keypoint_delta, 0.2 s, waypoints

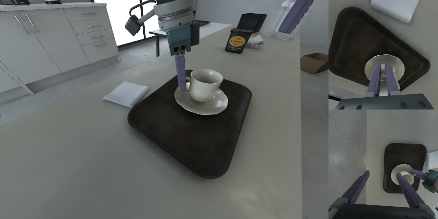R 162 14 109, 0 100 0, -76 0 65, 80. L 50 172 261, 20 98 1, -4 0 100, 12. Camera 240, 0 72 69, 100 0 0

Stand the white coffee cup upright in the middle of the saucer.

R500500500 L501506501500499488500499512
